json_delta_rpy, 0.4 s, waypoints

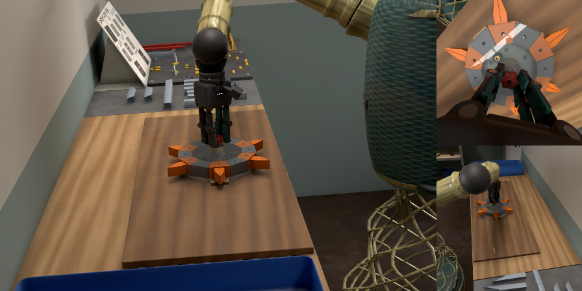R 588 120 101, 0 -1 -100, 75 66 0, 30. Camera 440 1735 704, 8 -93 -36, -100 -6 -6

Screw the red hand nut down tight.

{"arm": {"position": {"x": -0.3, "y": 0.6, "z": -0.3}, "rotation": {"roll": 0.1, "pitch": 0.1, "yaw": -50.8}, "grip": 0.01}}
